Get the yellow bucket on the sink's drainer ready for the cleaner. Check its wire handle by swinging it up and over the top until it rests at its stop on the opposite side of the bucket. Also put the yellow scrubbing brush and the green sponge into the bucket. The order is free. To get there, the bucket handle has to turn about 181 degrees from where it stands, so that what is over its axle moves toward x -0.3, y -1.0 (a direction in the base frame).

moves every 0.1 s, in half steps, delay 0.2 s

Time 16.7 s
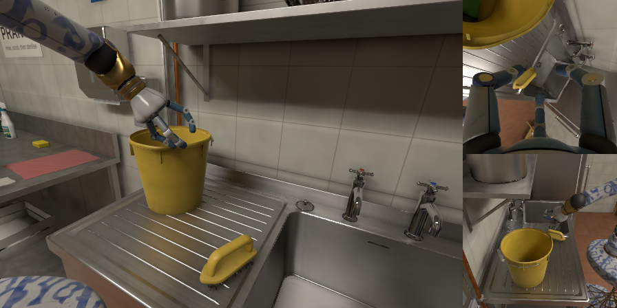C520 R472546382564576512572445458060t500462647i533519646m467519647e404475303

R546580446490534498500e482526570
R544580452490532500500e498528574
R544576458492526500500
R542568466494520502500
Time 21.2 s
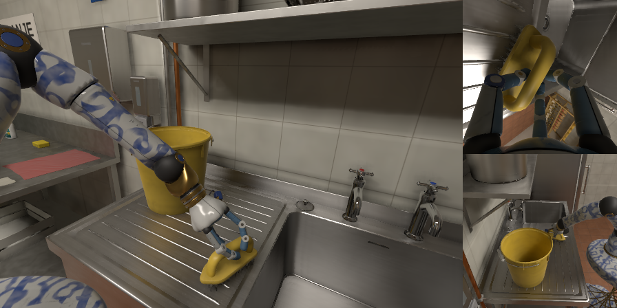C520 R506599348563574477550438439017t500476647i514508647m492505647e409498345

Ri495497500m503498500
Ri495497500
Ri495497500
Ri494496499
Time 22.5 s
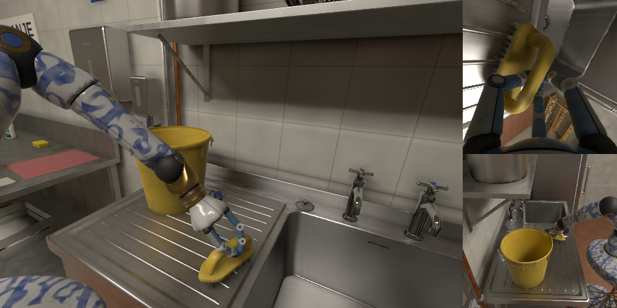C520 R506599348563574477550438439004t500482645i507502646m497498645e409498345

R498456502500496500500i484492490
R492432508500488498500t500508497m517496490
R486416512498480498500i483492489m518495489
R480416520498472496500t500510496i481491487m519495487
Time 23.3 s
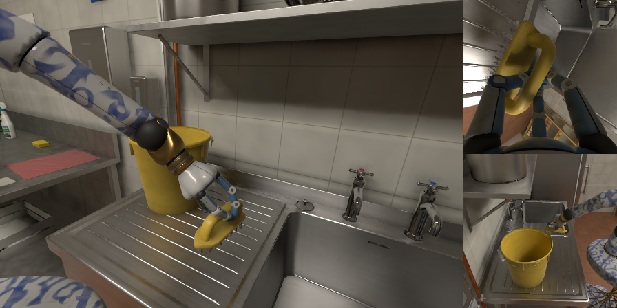C520 R502576354569572491561436454003t500483644i507503646m498498645e403484326

R474438532498464494500
R472432532498466496500m521495487
R474432530496466498500m521496487e510482422
R472428534496466498500e478494448
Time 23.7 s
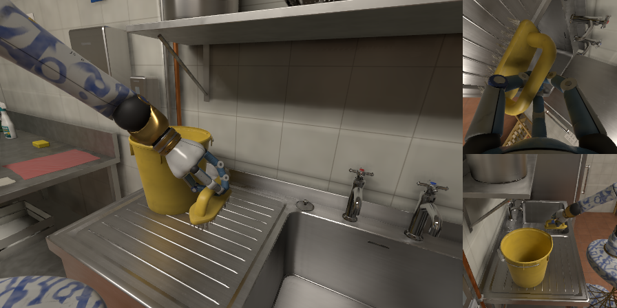C520 R495561362570570512570433476002t500484644i506503646m499496644e405474303

R466416542496464498500t500510495m517499490e460500464
R464408546496464498500t500511495m515500492e464502468
R466408548498464498500t500508496m504499498e470504478
R464416554498464498500t500505498i491490492m500501502e476504490
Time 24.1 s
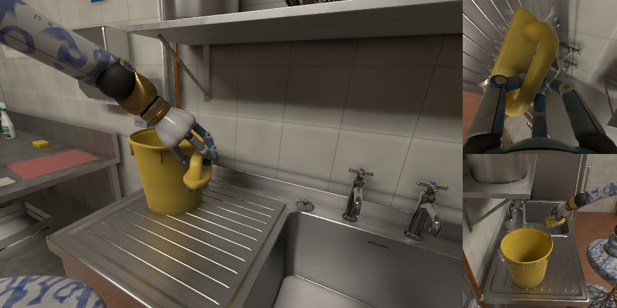C520 R488544371566570528573432497007t500489642i496503642m516490633e399474293

R460424558496462498500i491490492e484504498
R458436566498462498500t500505498e500500502
R456450570498462498500t500507498i490490492m500502501e512498506
R452466578498462498500t500508497i489489491e520498514
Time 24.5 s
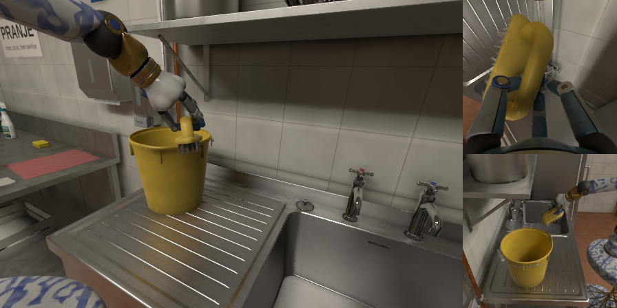C520 R480528384557570543570431518008t500490642i495501642m516489634e396474292

R448480584498462500500t500510497i487488491e526498522
R448492588498462500500t500511496e532498528
R450498586496462498500t500511496e546496528
R448498586496462498500t500511495e540500536
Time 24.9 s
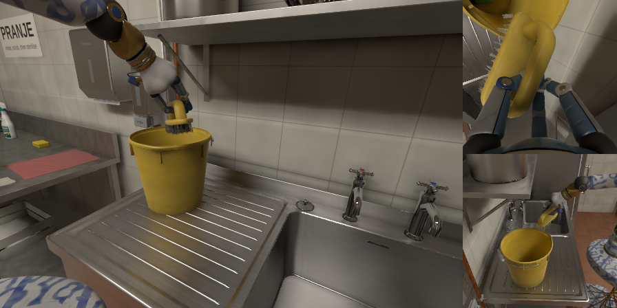C520 R469523402544570555562431538008t500492644i493502643m515488634e401474296

R448498584496462500500t500511495e518508550
R448502582496462498500t500512494m501502501e502514558
R452504574496466498500t500513494
R458504564496470500500
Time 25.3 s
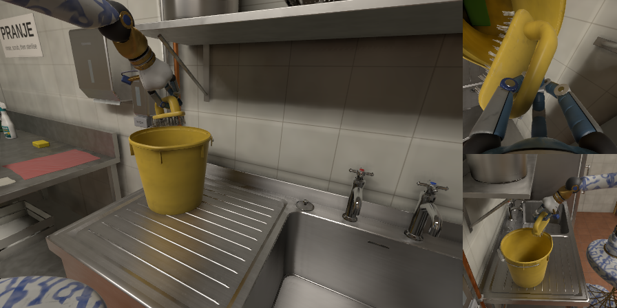C520 R459523418531572562549432554007t500493644i492502643m515488634e405475304

R466506556496474500500
R472506546498478498500
R478504534498482500500i490486489
R486500520
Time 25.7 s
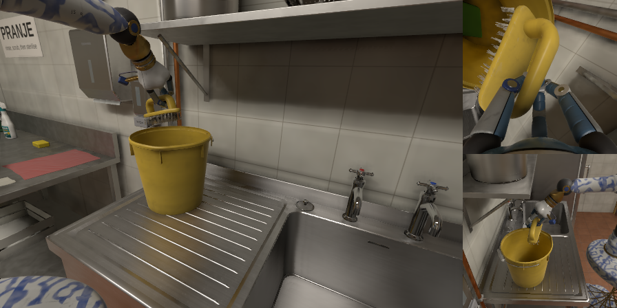C520 R450524432520574564536434566006t500495645i492503643m516489634e404479316

R496500508500496500500
hold
hold
hold
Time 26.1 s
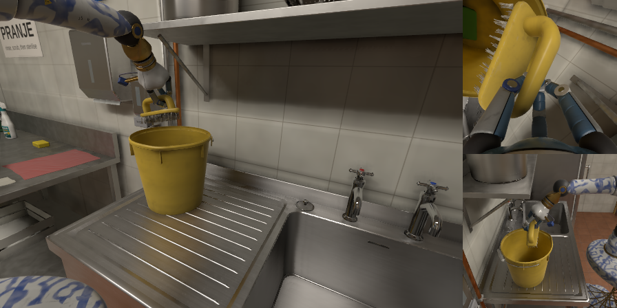C520 R448524436516574565531434568007t500495645i492503643m516489634e405480320

R502518502
R506540506
R508562510
R510576514498500502500
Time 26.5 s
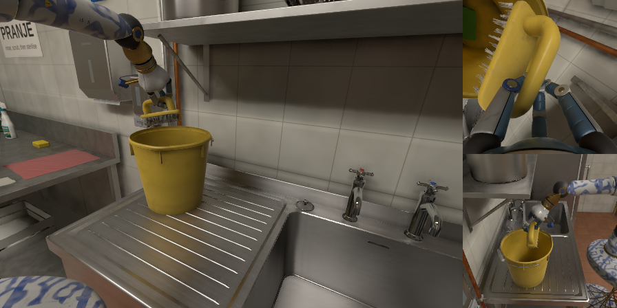C520 R448527436516574565531434568007t500495645i491504643m516489634e405480320

R510582514
R510584514e500518532
R510584514
R510584514
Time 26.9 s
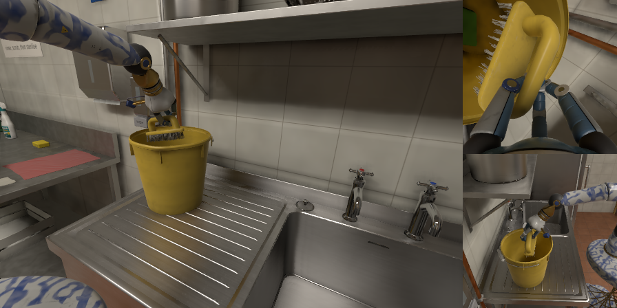C520 R450546439515575564532435569007t500495645i491504643m516489634e406484327

R512582514
R510582514
R508584514498500502500
R508584514494500502500
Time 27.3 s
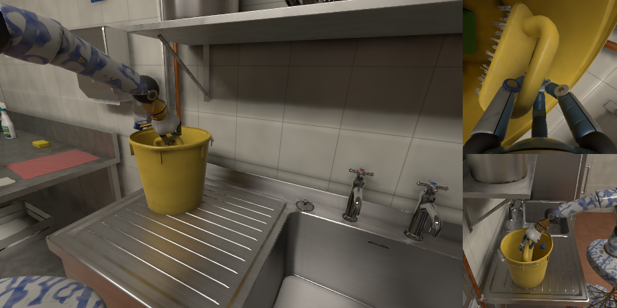C520 R453564443515575564532435569007t500496644i491503643m516489634e409488334

R510584514490500504500
R508580514486500504500e502546552
R506572512486502504500
R502566512488502504500
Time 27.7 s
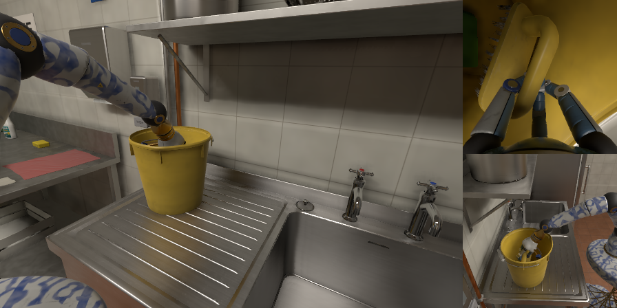C520 R454581445514579560533439572007t500496644i490503642m516488634e412494341

R504554510
R504544506
R502534504498500500500
R502524504
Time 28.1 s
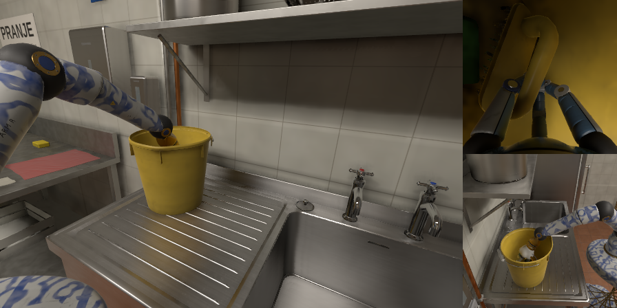C520 R455594448513583554535445576007t500496644i490503642m516488634e412503350

R500510502
hold
hold
hold
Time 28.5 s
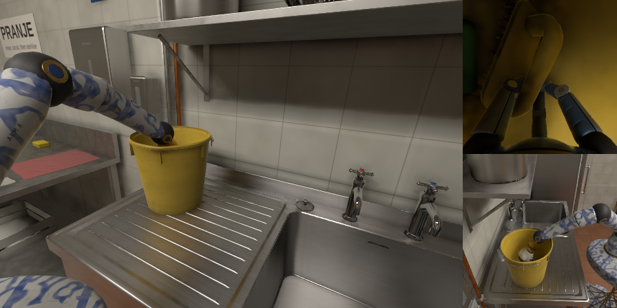C520 R456599448513584553535446576007t500496644i490503642m517488634e413506353

R500500500t500508495i494490493
Rt500503499i498496498m500501500
Rt500499500i501500500m499500500
Rt500499500m498501501
Rt500498499i502500500m497502501
Rt500498499i503501500m496502502
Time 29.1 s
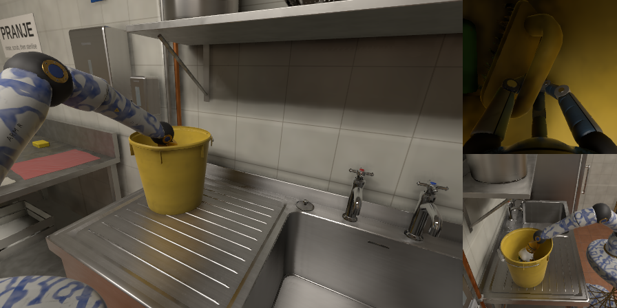C520 R456599448513584553535446576009t500495645i490505642m517488632e413506353

Rt500496500i509501502m488507507
Rt500492501i516503503m479514511
Rt500487501i520505503m473517512
Rt500487500i520508502m470518511
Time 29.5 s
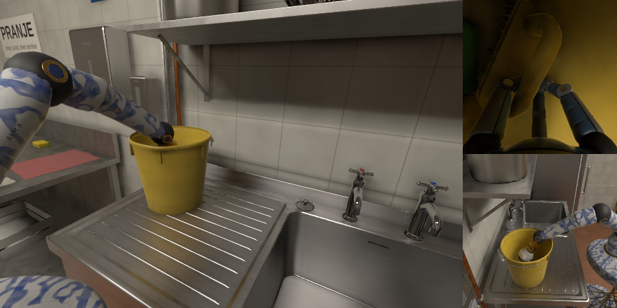C520 R456599448513584553535446576006t500491645i495506643m513491634e413506353

Rt500486500i520508501m471517508
Rt500485501i520507501m476515504
Rt500483501i520507501m480512502
Rt500487500m486509501
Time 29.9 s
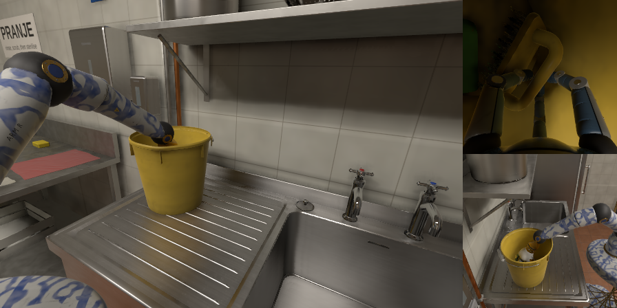C520 R456599448513584553535446576024t500477645i516513646m485508645e413506353

Rt500489500m492505500
Rt500491500i503502500
Rt500492501
Rt500493501
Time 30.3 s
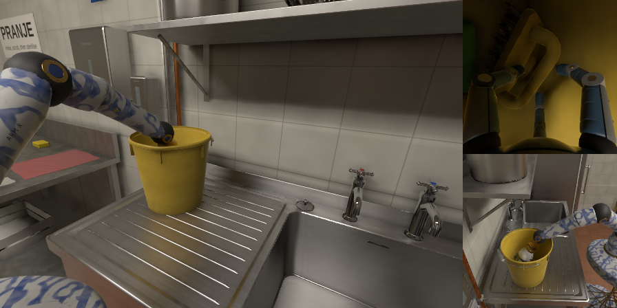C520 R456599448513584553535446576063t500461646i535520647m465520647e413506353

hold
R500504498t500494501
R500504496
R500504494498500500500
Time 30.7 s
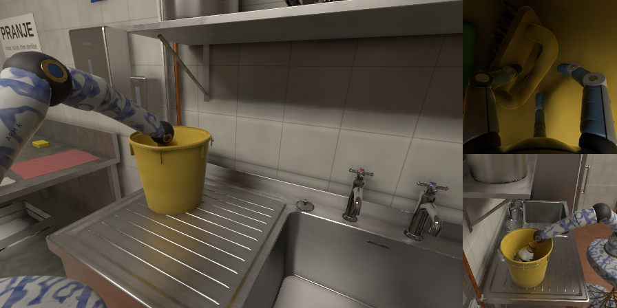C520 R456598448513584553535446576066t500459646i535520647m465520647e413506353

R502504492496500500500t500495501
R502506490496500500500
R502506490496500498500t500496501
R502504490496502498500t500498501
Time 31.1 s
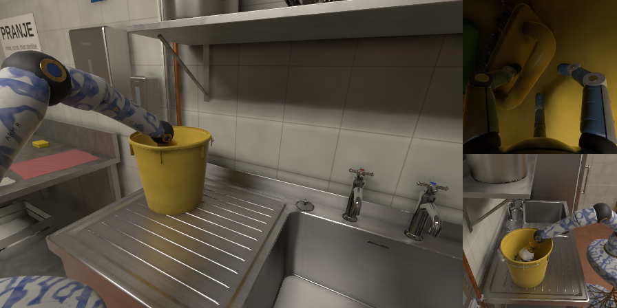C520 R456599447513585552535447577067t500457646i535520647m465520647e413506352

R502504492496502500500
R502504492496500500500
R502502494496500500500t500497501
hold
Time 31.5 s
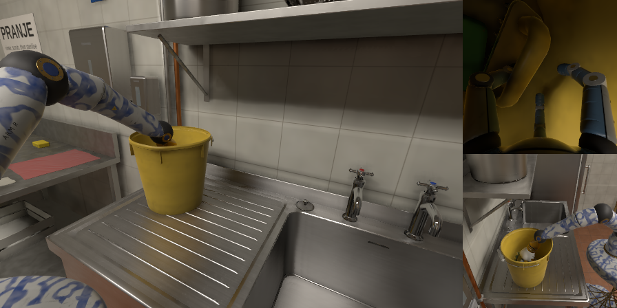C520 R456599445514586549536449578066t500459647i535520647m465520647e411506352

hold
R498496488494500502500t500493501i503501500m498501500
R494488474490502504500t500486500i507504500m493504500
R492468466492510508500t500480499i512507500m488507500
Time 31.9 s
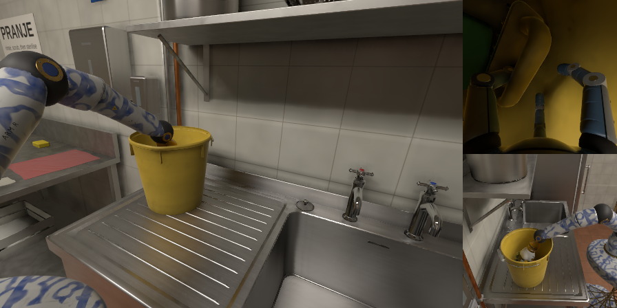C520 R456600444514587548536450579066t500459647i535520647m465520647e411506352

R494450462496518514500t500484499i515509500m485509500
R498438472504524516500t500487500i516510500m484509500e488464466
R504434484512526516500t500488500i516510500m484509500e492464464
R504434494518526516500t500488501i516509500m484509500e498464464
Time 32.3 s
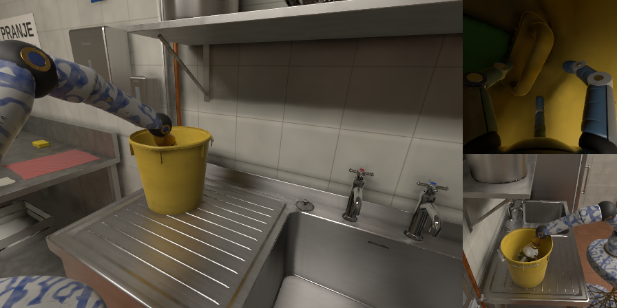C520 R454594438511590543544457579094t500441647i546526647m454526647e409501348

R506436500520526516500t500484500i516509500m484509500e504466464
R508442502522524518500t500489500i511506499e508472468
R508444504522524518500t500493499e508474470
R506446506520524518500
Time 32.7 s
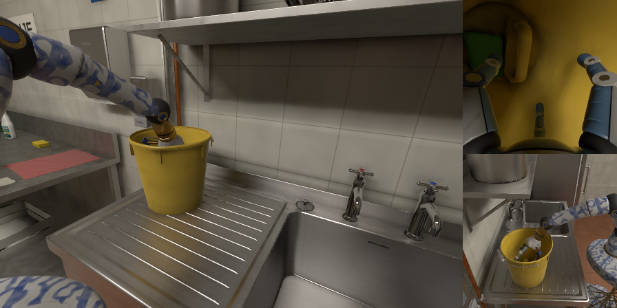C520 R455580436510585552563455563136t500424647i566538647m434538647e409494341

R504450506518524520500
R506454506518524522500
R506456506516524522500
R506460504514524522500t500501500
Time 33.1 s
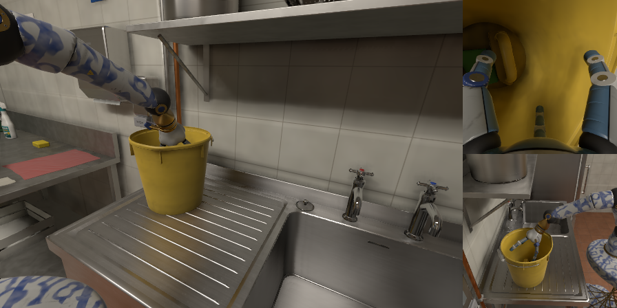C520 R457567437509577563581458540142t500417646i571541646m429541647e411488334

R504464506512524522500
R504466506512526522500
R504468504510526522500
R504470504510526524500
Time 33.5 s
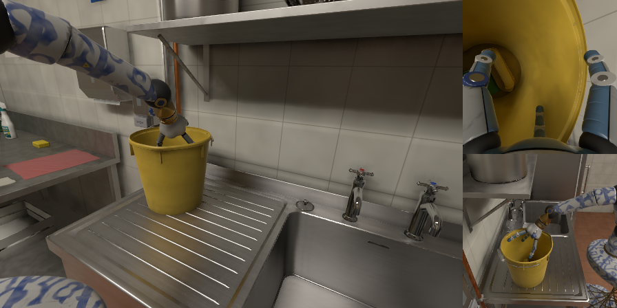C520 R458559439509572569592468522142t500418646i571541646m429541647e411486331

R502474504508528524500
R502476504506528522500
R500478504506526522500
R502482504506528522500e480506504
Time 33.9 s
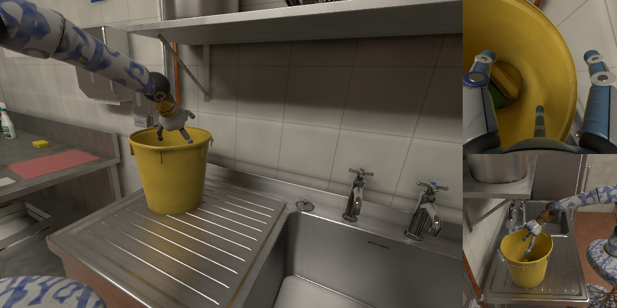C520 R459553440511569572599484501142t500418646i571541646m429541647e410485329

R502484504504528522500
R500482506504528522500
R502482504504528522500
R502482504504530520500
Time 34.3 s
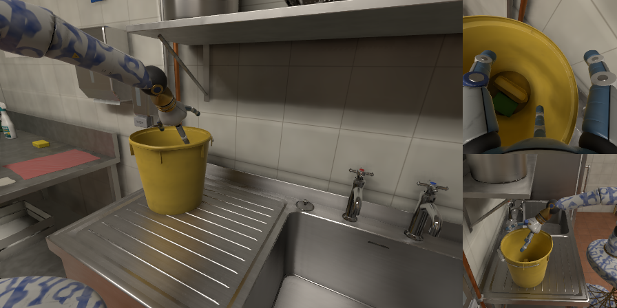C520 R459549441514568572598501480142t500418646i571541646m429541647e406486330

R502482506506528520500
R502480506506528522500
R504480504506528522500
R502480506504526518500
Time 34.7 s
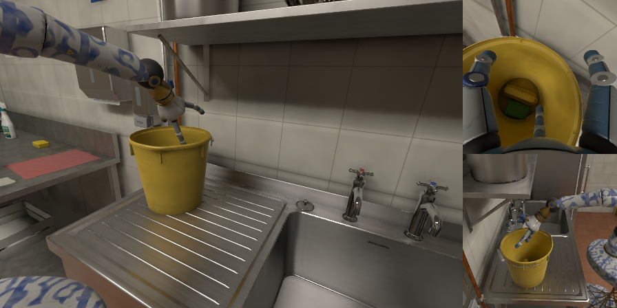C520 R460544442519568571588519458142t500418646i571541646m429541647e401488332

R502478506504524516500
R502478506504520516500
R502478504504516514500
R504480504504512510500
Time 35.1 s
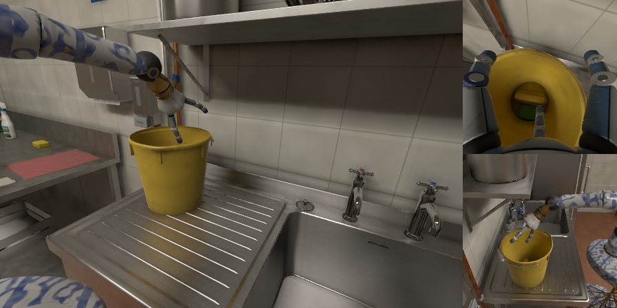C520 R460540443523568569575533443142t500418646i571541646m429541647e398490334

R502482506504510506500
R502488502
hold
hold
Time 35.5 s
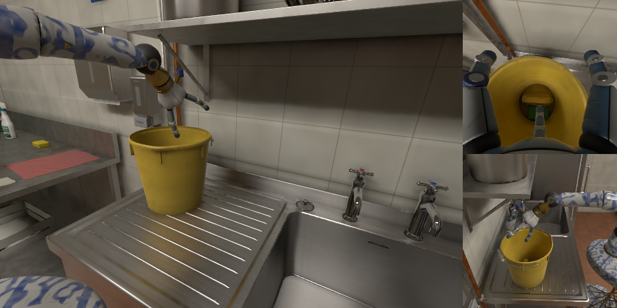C520 R461536444524568569568539438142t500418646i571541646m429541647e398491335

hold
R500500500500500502500t500493497i501500499m494504496
Rt500486493i493496503m491505495
R500500500500500500500t500487493i490494504m491506495
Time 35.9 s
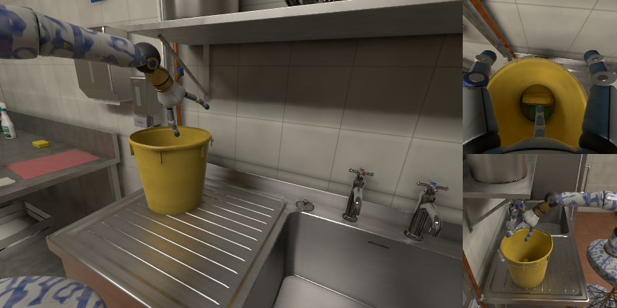C520 R461536444524568569567539437142t500418646i571541646m429541647e398491335

R500500500t500487492i490494504m491505494
Rt500488491i490494503m491505493
Rt500488491i490494503m492504494
Rt500490491i490494502m491505493
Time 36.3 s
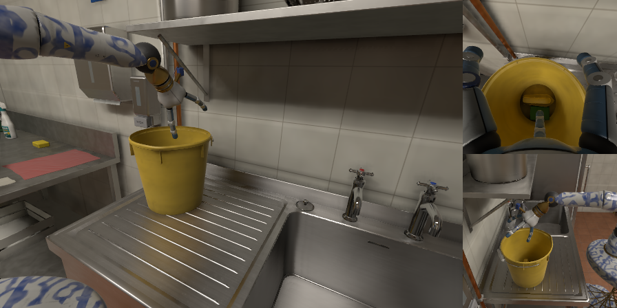C520 R461536444524568569567540437142t500400636i561535650m417548640e398491335

Rt500492494i490494502m492505493
Rt500495496i490494502m493504494
Rt500498498i490494501m495503495
Ri490494500m496502495
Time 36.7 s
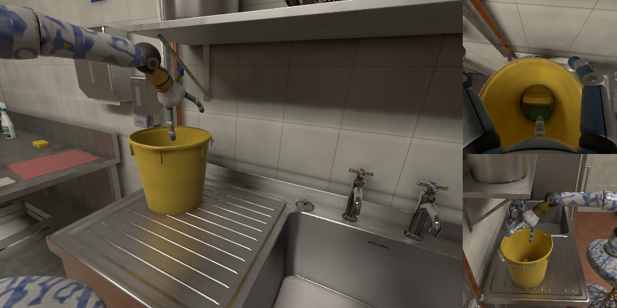C520 R461536444524568569567540437142t500389627i549528653m407554632e398491335

Ri490494500m497502496
Ri504502498m497502496
Ri490494499m497502497
Ri490494499
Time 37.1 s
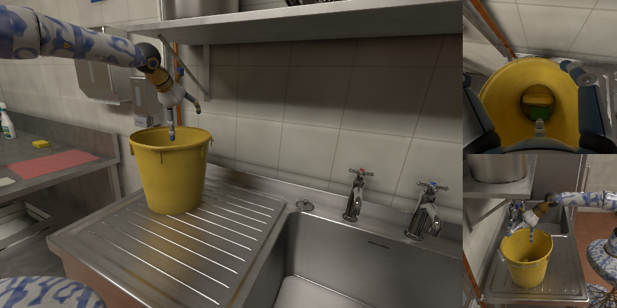C520 R461536444524568569567540437142t500389626i539523653m406554631e398491335

Ri490494499
Ri490494499m497502497
Ri490495498m497502497
Ri490495498m497502497
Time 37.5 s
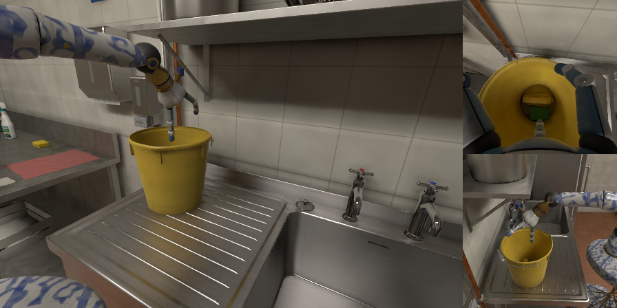C520 R461536444524568569567540437142t500389626i531518652m404556628e398491335

Ri490495497m497501497
Ri490494497m497501497
Ri491494496m499500499
Ri491495496m500500499
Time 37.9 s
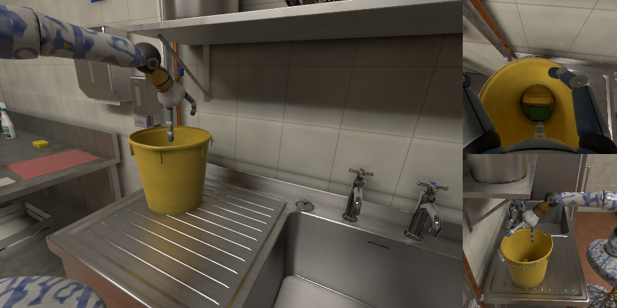C520 R461536444524568569567540437142t500388626i518511649m400558624e398491335

Ri491495496m499501499
Ri491495495m497502496
R502500502i491495495m497502496
R516508510504500500500i491495495e506508514
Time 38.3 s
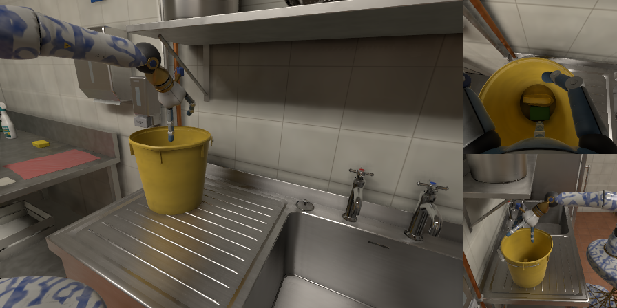C520 R461536444524568569567540437142t500388626i509505645m401557626e398491335

R532516520506500498500i492495494
R540524530508500498500i492495494
R544528536508502498500i492495494m497502497
R544532542500502500500i492496493
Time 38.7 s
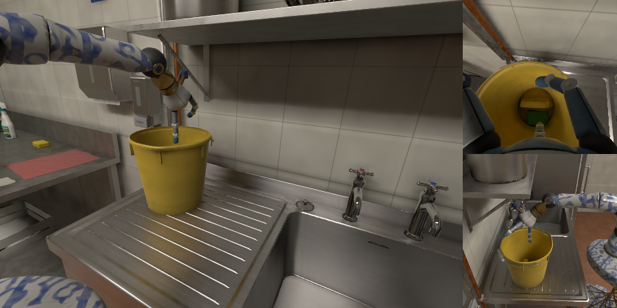C520 R467539448525566571568541439137t500388626i498499637m401557625e401494339

R542536546490500504500m498501497
R538538546484498506500i497498496m500500501
R536538542482498506500i498499496m502499502
R530538538482498506500m502499503
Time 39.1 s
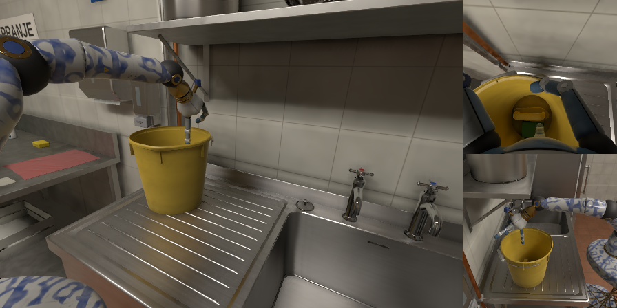C520 R475545457524569568566539436142t500388626i491495631m400558624e407501348

R528538532484500504500i498499497m498501498
R522540526488500504500i499499496m497502496
R516540520490498504500m498501498
R510538512i499499497m501499501
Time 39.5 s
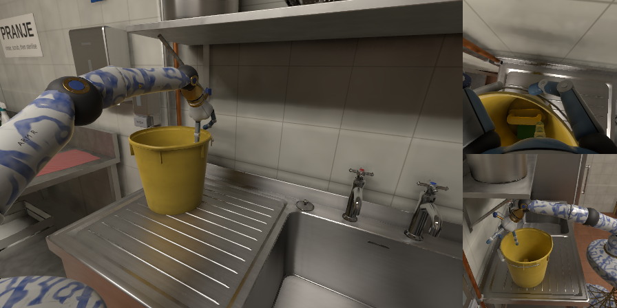C520 R481554464522578558565533432142t500388626i489494628m400558625e423516358

R506536506498500502500i499499496
R498534500m499500499
R496530498m497502496
R490520492m497502496
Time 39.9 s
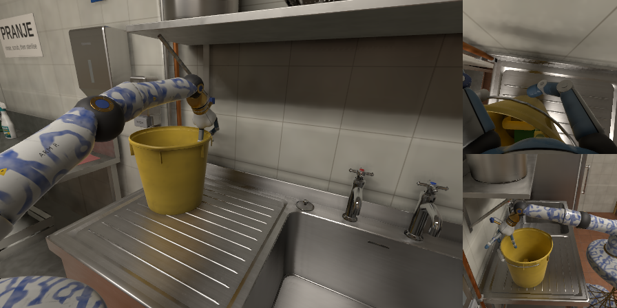C520 R483562466520581555565531431142t500388626i488493623m403556627e432525361

R486510484m497502496
R486500482
R490488486500500500500
R494480492
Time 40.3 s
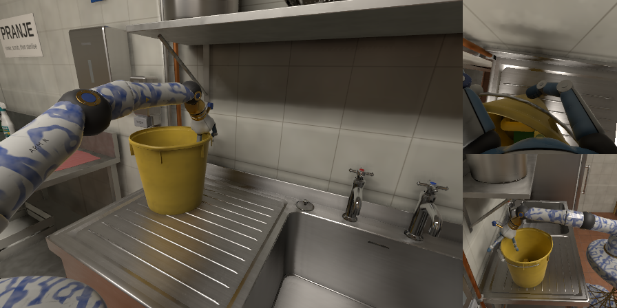C520 R480566464520581556565532431142t500388626i488492621m401557626e423521361

R498474498
R500468500500500500500
R500462498i499500500
R498456494504504500500i499500499e494488496
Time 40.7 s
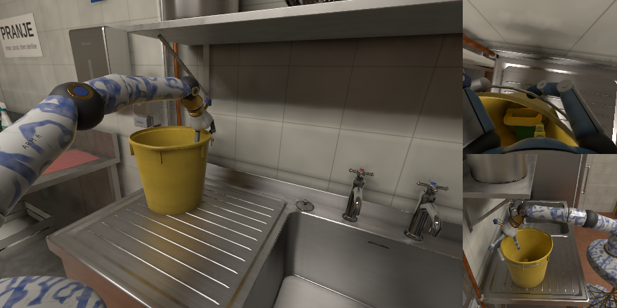C520 R480561463520581556565532431142t500388626i488493622m400557625e423519360

R498450488506506502500
R494444480508508504500i498499497
R492442470510510504500i498498496
R490442462512510502500i498498495
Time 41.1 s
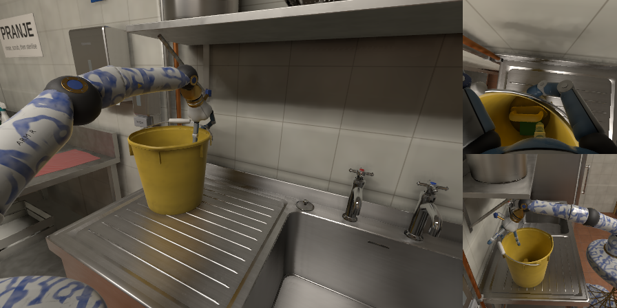C520 R479551461521579558562536430142t500388626i487493622m400557625e421514357

R490446456512510502500
R494454454508510504500i499499498
R496466454506508502500i500500501
R496476460504504502500i501501504e472470470
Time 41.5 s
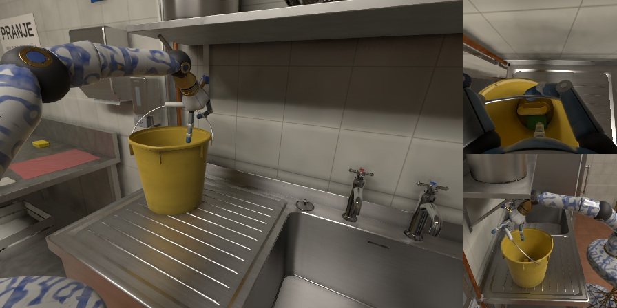C520 R477539452523574563556543429142t500388626i486492618m400557625e412502349

R496482466502502502500i502502504
R498490482i502503505
R500496494500502500500
R500500500i500501500
